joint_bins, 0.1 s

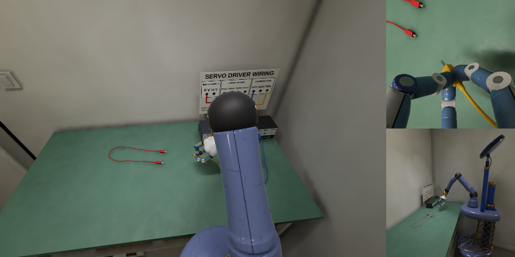R joints -13 36 -30 114 -105 -55 -133, 537 51 99, 26 54 -80, -35 -72 -60, 1, tips 0 -3 141, 12 4 145, -11 3 145. Torso joints 521. Base. Camera 22 141 751, 73 -9 -68, -12 -99 0

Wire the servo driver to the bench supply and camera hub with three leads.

132 129 120 127 129 126 132 35 128 128 128 128 128 128 128 128 128 128 128 128 128
